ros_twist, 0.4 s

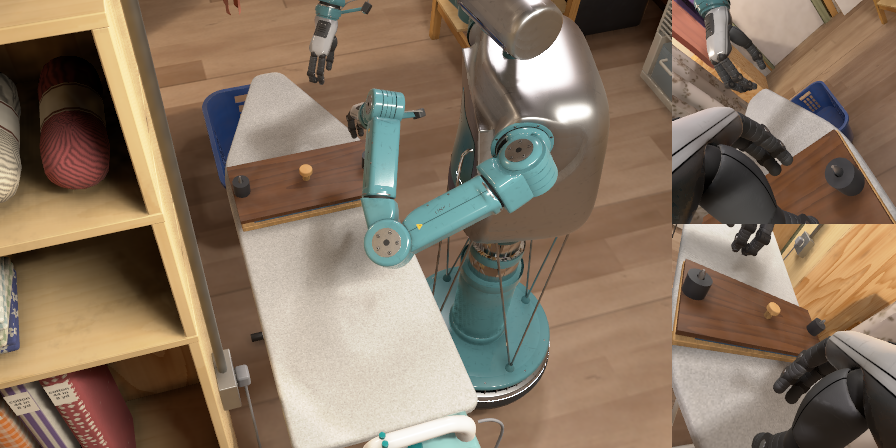R 456 -274 1022, 0 0 -100, 42 91 0, 42, tips 15 19 124, 21 75 126, 4 75 125. L 362 -13 1030, 0 -1 -100, -42 91 -1, 53, tips 15 -12 124, 21 -81 126, 4 -81 125. Base. Camera 439 1228 2224, 0 -64 -77, -100 1 -1

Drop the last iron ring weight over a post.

right_twist: {linear: {x: 0.000, y: 0.000, z: 0.000}, angular: {x: 0.00, y: 0.00, z: 0.00}}
right_gripper: {position: 0.042}
right_thumb: {thumb_x: 0.000, thumb_y: 0.000, thumb_z: 0.000}
right_index: {index_x: 0.000, index_y: 0.000, index_z: 0.000}
right_middle: {middle_x: 0.000, middle_y: 0.000, middle_z: 0.000}
left_twist: {linear: {x: 0.065, y: 0.193, z: 0.005}, angular: {x: 0.00, y: 0.02, z: 0.00}}
left_gripper: {position: 0.053}
left_thumb: {thumb_x: 0.000, thumb_y: 0.000, thumb_z: 0.000}
left_index: {index_x: 0.000, index_y: 0.000, index_z: 0.000}
left_middle: {middle_x: 0.000, middle_y: 0.000, middle_z: 0.000}
cmd_vel: {linear: {x: 0.000, y: 0.000}, angular: {z: 0.000}}
